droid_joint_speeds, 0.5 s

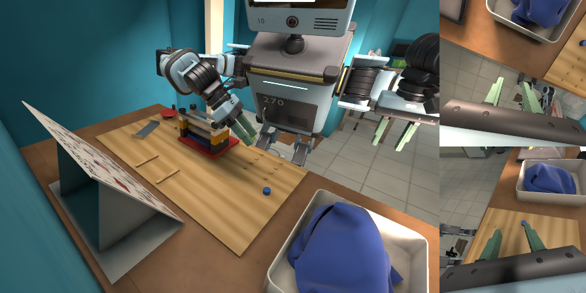R joints 134 31 -90 95 -53 58 -48, 519 13 169, -13 70 -70, 97 22 5, 48. L joints 148 71 -85 123 -69 107 -123, 399 334 195, -1 0 -100, 2 -100 0, 39. Torso joints 265. Base. Camera 999 197 470, -72 -42 -55, -52 85 2

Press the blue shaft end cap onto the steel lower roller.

[-0.18, -0.56, -0.05, -0.62, -0.06, 0.16, -0.22, 0.57, 0.01, 0.00, 0.00, 0.00, 0.01, 0.01, 0.00, 0.65, -0.002, 0.000, 0.000, 0.000]
